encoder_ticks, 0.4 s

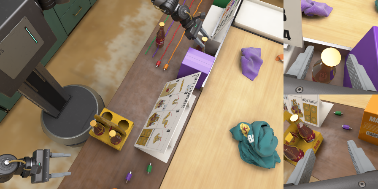R joints 111 73 -116 133 -34 -18 -74, 509 -296 277, 63 43 -64, 57 -82 0, 58. L joints 86 49 -114 48 -14 7 -76, 786 574 183, 80 0 -60, -1 -100 0, 58. Torso joints 777. Base. Camera 800 -215 1125, -18 34 -92, 89 45 -1
3309,2881,727,3564,1660,1840,1206,58,3028,2602,747,2599,1890,2127,1188,58,777,0,0,2048

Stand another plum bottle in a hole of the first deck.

3309,2881,727,3563,1660,1840,1206,58,3029,2601,747,2597,1889,2128,1188,16,777,0,0,2048
